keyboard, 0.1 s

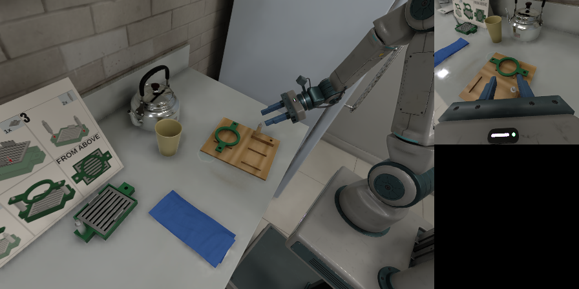R 264 518 635, -81 58 -10, -13 -1 99, 44. Camera 646, 12 73 67, 99 -16 0

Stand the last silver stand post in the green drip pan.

> d6 f4 w4 e1
